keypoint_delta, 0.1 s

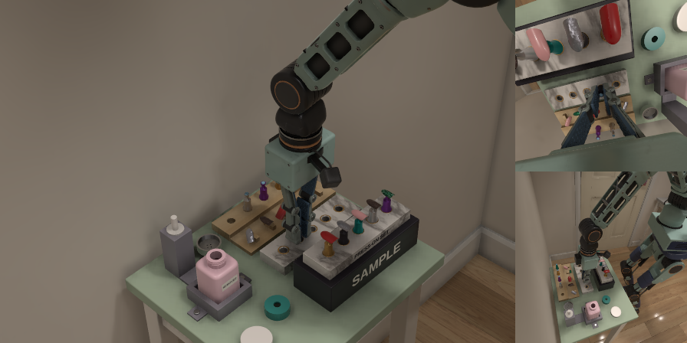R 29 944 1016, -2 100 2, -70 0 -71, 11. Base. Camera 990, -2 63 78, 100 4 0

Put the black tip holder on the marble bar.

R500500500511500511489500489 B500500500
